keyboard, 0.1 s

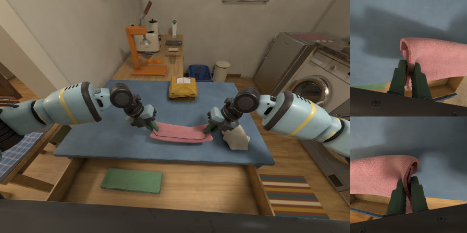R 146 442 308, -43 90 3, 90 43 -5, 10. L -93 442 322, 43 90 -1, 90 -43 -5, 11. Base. Head 3 48. Camera 1332, 0 74 67, 100 0 0

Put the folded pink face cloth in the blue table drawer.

R> r1 x5 L> r2 s1 x6
